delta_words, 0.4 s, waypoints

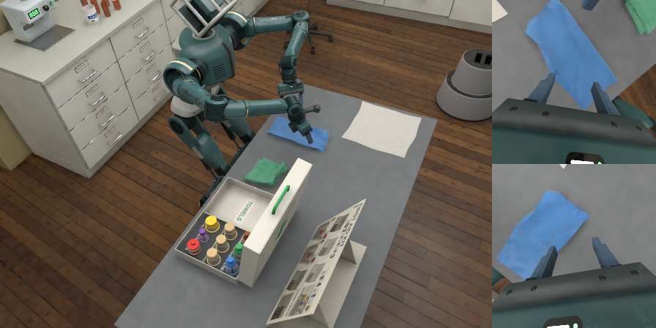R 162 1249 1278, 30 94 15, 42 1 -91, 66. L 119 1246 1453, 8 90 -43, -99 0 -17, 69. Base. Camera 1343, -6 74 67, 100 8 0

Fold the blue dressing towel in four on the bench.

R left 25 down 17 away 34 tipaway 2 ccw 22 tipright 2 open 8 L right 38 down 19 near 4 tipnear 2 cw 25 open 5 B500500500
